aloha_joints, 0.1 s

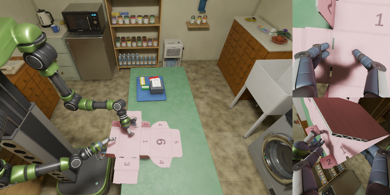R joints -22 -33 106 137 -24 41, 386 -30 876, 62 49 -62, -48 -38 -79, 94, tips 0 -56 146, 12 56 147, -12 55 147. L joints -9 0 100 35 -76 87, 537 101 862, 38 4 -92, -3 -100 -5, 60, tips 0 39 145, 12 -38 146, -12 -38 147. Torso joints 684. Base. Camera 643 -489 1870, 0 67 -74, 100 -1 -1
[-0.154, -0.005, 1.746, 0.616, -1.333, 1.523, 0.47, 0.000, 0.039, 0.145, 0.012, -0.038, 0.146, -0.012, -0.038, 0.147, -0.384, -0.571, 1.855, 2.391, -0.427, 0.717, 0.75, 0.000, -0.056, 0.146, 0.012, 0.056, 0.147, -0.012, 0.055, 0.147, 0.684, 0.000, 0.000, 0.000]

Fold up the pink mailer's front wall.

[-0.154, -0.006, 1.718, 0.616, -1.316, 1.511, 0.52, 0.000, 0.043, 0.146, 0.012, -0.038, 0.146, -0.012, -0.039, 0.147, -0.409, -0.567, 1.971, 1.901, -0.278, 1.212, 0.74, 0.000, -0.056, 0.146, 0.012, 0.054, 0.147, -0.012, 0.055, 0.147, 0.683, 0.000, 0.000, 0.000]
